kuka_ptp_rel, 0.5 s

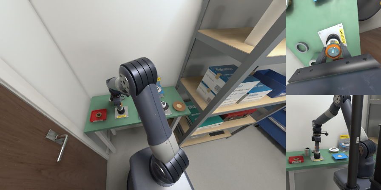R joints -22 40 82 0 58 -61, 504 180 93, 0 0 -100, -99 12 0, 43. Torso joints 516. Base. Camera 18 132 692, 66 -19 -72, -28 -96 0

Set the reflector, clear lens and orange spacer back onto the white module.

PTP_REL {A1 0.01, A2 0.36, A3 0.07, A4 0.00, A5 -0.43, A6 -0.01}
GRIP(35.0)
